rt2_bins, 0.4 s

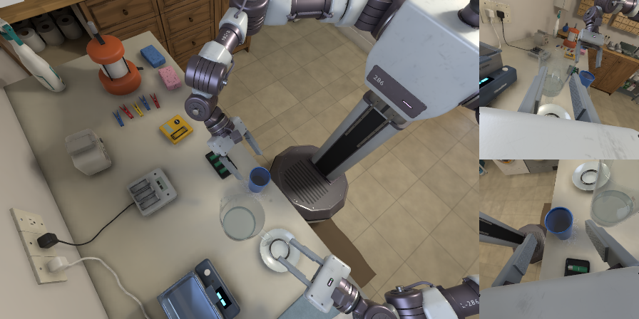R 562 -99 117, -22 71 -67, 95 30 0, 92. L 644 141 168, 24 -96 -11, -97 -25 1, 40. Camera 789 78 760, -30 -29 -91, -80 59 7

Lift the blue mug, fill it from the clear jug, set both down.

0 131 119 146 128 128 128 30 126 136 144 128 128 128 157
